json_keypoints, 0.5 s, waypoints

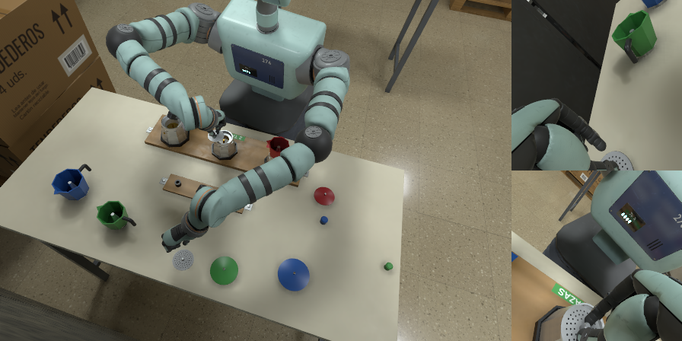R 387 -8 102, 1 -1 -100, -100 5 -1, 1, tips 13 29 104, 13 47 105, 5 37 61. L 720 79 43, -1 -1 -100, -78 63 0, 7, tips 13 -25 105, 13 -53 106, 5 -37 62. Base. Camera 884 355 821, -50 -22 -83, -46 89 4
{"right": {"points": [386.5, -6.9, 222.2, 397.7, -8.5, 102.3, 377.0, -7.4, 102.2], "thumb": [12.5, 28.6, 104.2], "index": [13.5, 46.8, 105.5], "middle": [5.0, 37.0, 60.8]}, "left": {"points": [721.0, 80.4, 162.7, 709.2, 87.7, 42.7, 730.5, 70.6, 42.7], "thumb": [12.7, -25.1, 104.6], "index": [12.8, -53.1, 105.5], "middle": [5.2, -36.7, 62.4]}, "base": [0.0, 0.0, 0.000]}

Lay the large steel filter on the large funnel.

{"right": {"points": [367.4, 6.8, 217.3, 377.6, 6.7, 97.3, 357.6, 5.9, 97.3], "thumb": [12.5, 30.1, 103.8], "index": [13.5, 45.3, 105.0], "middle": [5.0, 37.0, 60.7]}, "left": {"points": [741.2, 94.4, 150.7, 729.2, 102.0, 30.7, 752.6, 87.1, 30.6], "thumb": [12.8, -24.6, 104.7], "index": [12.8, -53.0, 105.6], "middle": [5.2, -36.6, 61.7]}, "base": [-0.1, 0.0, 0.000]}
